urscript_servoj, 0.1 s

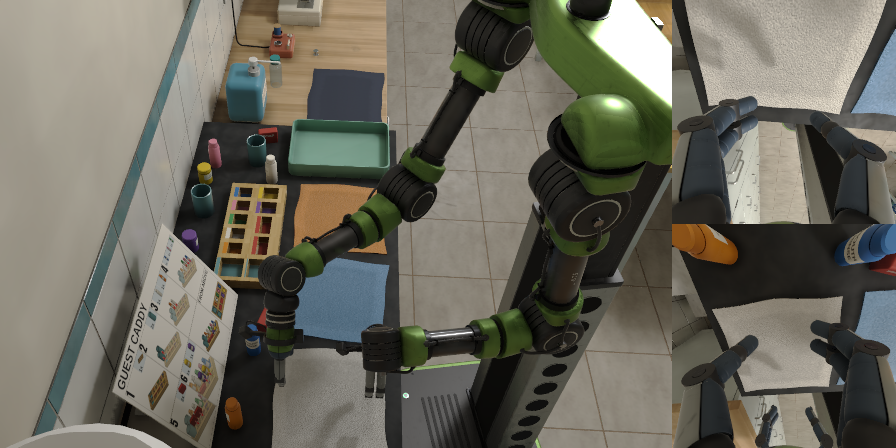R joints -32 26 68 31 -68 127, 551 141 121, 0 0 -100, -17 -99 0, 58, tips 0 -38 145, 12 37 147, -12 37 147. L joints 5 -14 113 40 -106 84, 356 176 95, 0 0 -100, -18 -98 0, 58, tips 0 38 145, 12 -37 147, -12 -37 147. Torso joints 817. Base. Camera 566 905 1416, -10 -66 -74, -99 13 2
servoj([-0.5671, 0.4561, 1.1843, 0.5402, -1.1860, 2.2191]) # right
rq_move(139) # right
set_thumb([0.000, -0.038, 0.145]) # right
set_index([0.012, 0.037, 0.147]) # right
set_middle([-0.012, 0.037, 0.147]) # right
servoj([0.0858, -0.2492, 1.9665, 0.7038, -1.8510, 1.4611]) # left
rq_move(138) # left
set_thumb([0.000, 0.038, 0.145]) # left
set_index([0.012, -0.037, 0.147]) # left
set_middle([-0.012, -0.037, 0.147]) # left
set_torso([0.817])
set_base([0.000, 0.000, 0.0000])

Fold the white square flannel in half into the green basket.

servoj([-0.5785, 0.4624, 1.0914, 0.5518, -1.1022, 2.1889]) # right
rq_move(155) # right
set_thumb([0.000, -0.032, 0.144]) # right
set_index([0.012, 0.032, 0.146]) # right
set_middle([-0.012, 0.032, 0.146]) # right
servoj([0.0955, -0.2427, 1.9076, 0.6939, -1.8161, 1.4185]) # left
rq_move(155) # left
set_thumb([0.000, 0.032, 0.144]) # left
set_index([0.012, -0.032, 0.146]) # left
set_middle([-0.012, -0.032, 0.146]) # left
set_base([0.000, 0.000, -0.0002])
